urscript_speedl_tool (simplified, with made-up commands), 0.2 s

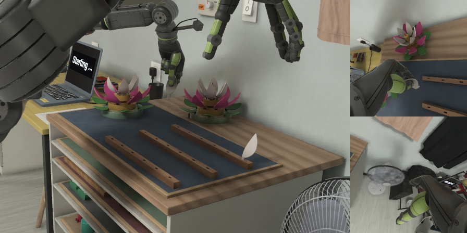R 111 107 680, 0 100 -1, 99 0 17, 96, tips 15 -12 123, 21 106 124, 4 106 125, -13 107 122, -28 104 102. L 4 332 1432, -11 95 -29, -35 -31 -88, 0, tips 15 -41 124, 23 -52 125, 7 -53 124, -10 -43 56, -22 -42 51. Base. Camera 493, 1 29 96, 100 -4 0

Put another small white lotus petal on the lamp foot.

right: speedl(in_tool([0.002, 0.000, 0.000, 0.00, 0.00, 0.00]), a=5)
right: rq_move(0)
right: set_thumb([0.000, 0.000, 0.000])
right: set_index([0.000, 0.000, 0.000])
right: set_middle([0.000, 0.000, 0.000])
right: set_ring([0.000, 0.000, 0.000])
right: set_little([0.000, 0.000, 0.000])
left: speedl(in_tool([-0.238, -0.098, -0.100, 0.06, 0.17, -0.57]), a=5)
left: rq_move(255)
left: set_thumb([0.000, 0.000, 0.000])
left: set_index([0.000, 0.000, 0.000])
left: set_middle([0.000, 0.000, 0.000])
left: set_ring([0.000, 0.000, 0.000])
left: set_little([0.000, 0.000, 0.000])
set_base([0.000, 0.000, 0.00])
